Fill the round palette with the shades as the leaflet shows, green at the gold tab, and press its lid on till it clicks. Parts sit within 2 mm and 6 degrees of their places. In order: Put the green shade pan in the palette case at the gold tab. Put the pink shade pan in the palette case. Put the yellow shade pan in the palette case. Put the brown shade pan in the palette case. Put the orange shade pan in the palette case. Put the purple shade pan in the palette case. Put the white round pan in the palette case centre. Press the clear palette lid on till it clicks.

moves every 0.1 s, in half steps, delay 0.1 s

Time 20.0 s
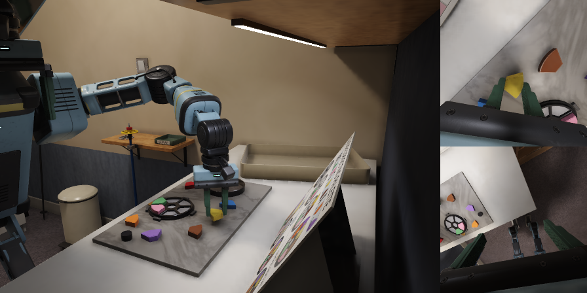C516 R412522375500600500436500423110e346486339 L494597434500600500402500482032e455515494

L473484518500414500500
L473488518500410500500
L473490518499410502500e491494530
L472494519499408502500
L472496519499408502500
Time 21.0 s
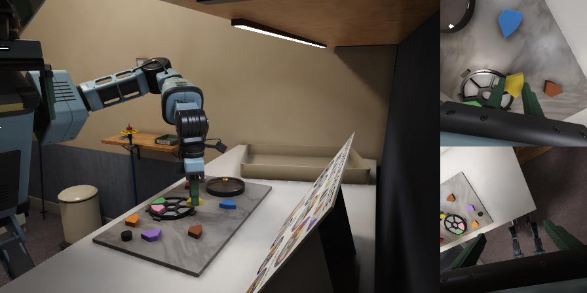C516 R412522375500600500436500423110e346486339 L479592444500600499526499403032e450509509

L473506518500410500500e492504521
L474510516499418502500e492504521
L478512514499428502500e494504515
L486514510500450500500e498504506
L491516506500472500500e500506503
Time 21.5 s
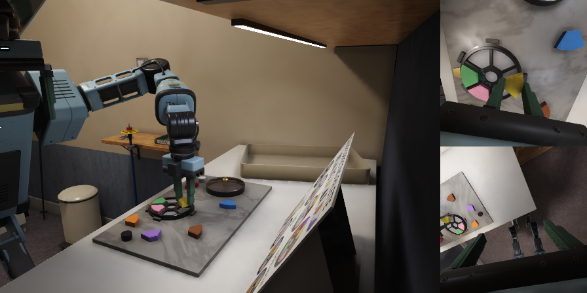C516 R412522375500600500436500423110e346486339 L472595448500600500584500446032e447510515

L496512502500486500500
hold
hold
hold
L498500499
L496502499500502500500
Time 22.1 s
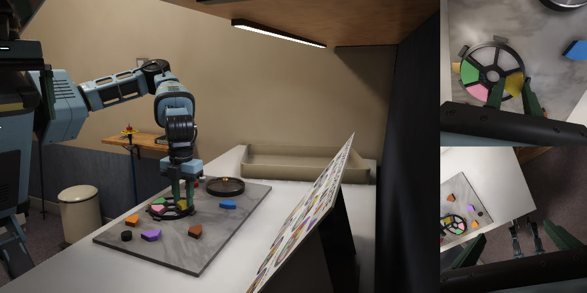C516 R412522375500600500436500423110e346486339 L472597448500600500589500454032e447510515

L496506499
L498510499
L500512500
L500512500
L500508500
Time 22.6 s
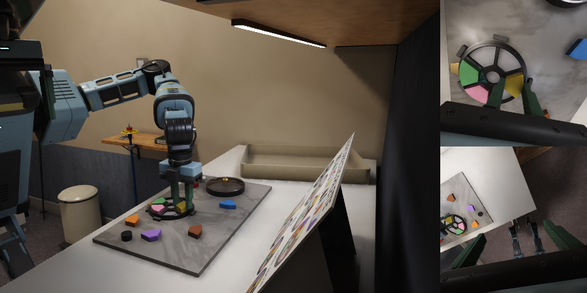C516 R412522375500600500436500423110e346486339 L471599448500600500588500453032e448511514

L500504500
hold
hold
L500500500500500500512
hold
hold
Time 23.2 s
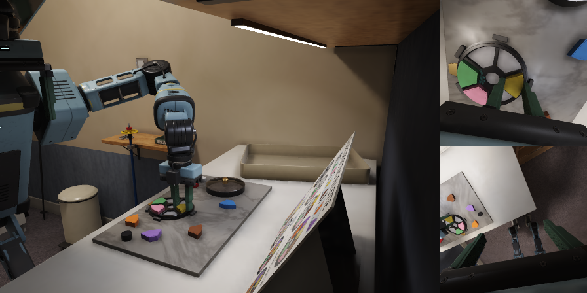C516 R412522375500600500436500423110e346486339 L471600448500600500588500453038e448511514

hold
hold
L500492500
L501482498
L505476482500494500500
L513474460500486500500
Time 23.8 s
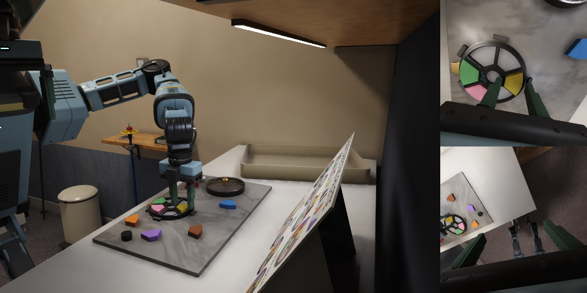C516 R412522375500600500436500423110e346486339 L471598448500600500588500453044e448510514

L524480431500478500500
L533488408500470500500
L533496401500468500500
L530502409499472502500
L522508435499480502500
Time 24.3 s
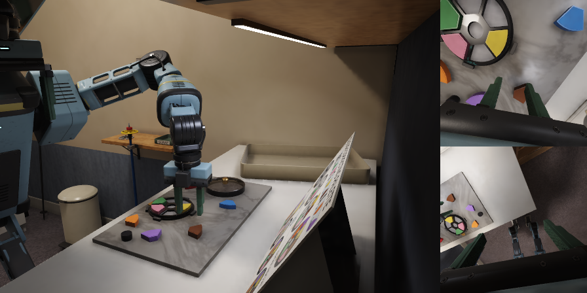C516 R412522375500600500436500423110e346486339 L479594427500600500597500476044e452504494

L513510460498488499500
L507508483498494499500
hold
L500500500
hold
L500500500
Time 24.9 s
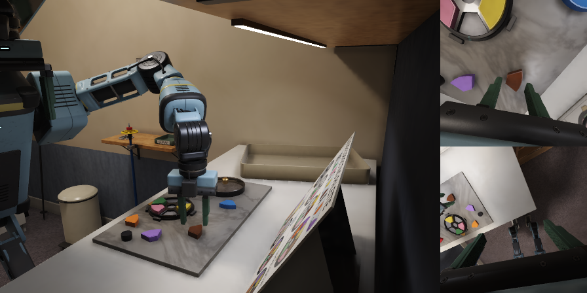C516 R412522375500600500436500423110e346486339 L481596419500600500599500484044e454506483

L502512501
L503524500
L503528500
L502522501501498498500
L500512500
